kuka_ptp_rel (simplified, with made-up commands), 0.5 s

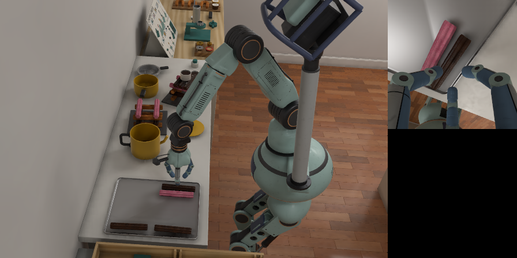R joints -33 25 116 -6 34 121, 350 244 914, -1 0 -100, 13 -99 0, 35, tips 0 -25 147, 22 13 147, -22 13 147. Torso joints 284. Base. Camera 134 1317 2036, 12 -77 -63, -98 -19 5

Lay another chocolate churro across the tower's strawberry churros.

PTP_REL {A1 0.11, A2 2.82, A3 0.35, A4 -0.54, A5 -3.19, A6 2.08}
GRIP(35.5)
